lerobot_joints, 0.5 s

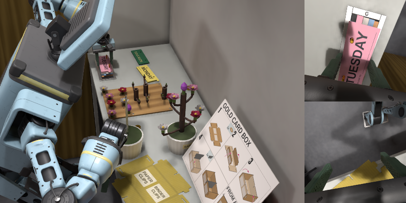R joints 93 74 -57 144 100 -103 70, 289 -296 79, -20 0 -98, 0 100 0, 110. L joints 76 120 -67 129 96 -62 113, 261 528 42, 0 0 -100, -98 -18 -1, 57. Torso joints 326. Base. Camera 390 -1347 1183, 5 80 -60, 100 -6 0
{"right_j1.pos": 92.6, "right_j2.pos": 74.0, "right_j3.pos": -56.6, "right_j4.pos": 143.7, "right_j5.pos": 99.9, "right_j6.pos": -103.2, "right_j7.pos": 69.6, "right_grip.pos": 100, "left_j1.pos": 76.2, "left_j2.pos": 120.2, "left_j3.pos": -67.0, "left_j4.pos": 128.8, "left_j5.pos": 95.7, "left_j6.pos": -62.0, "left_j7.pos": 112.5, "left_grip.pos": 52, "t1.pos": 326.0, "forward.pos": 0.0, "left.pos": 0.0, "turn_left.pos": 0.0}

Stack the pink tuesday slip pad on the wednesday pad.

{"right_j1.pos": 92.7, "right_j2.pos": 73.9, "right_j3.pos": -56.6, "right_j4.pos": 143.7, "right_j5.pos": 99.9, "right_j6.pos": -103.3, "right_j7.pos": 69.6, "right_grip.pos": 100, "left_j1.pos": 76.2, "left_j2.pos": 120.2, "left_j3.pos": -66.9, "left_j4.pos": 128.8, "left_j5.pos": 95.7, "left_j6.pos": -62.1, "left_j7.pos": 112.5, "left_grip.pos": 68, "t1.pos": 326.0, "forward.pos": 0.0, "left.pos": 0.0, "turn_left.pos": 0.0}
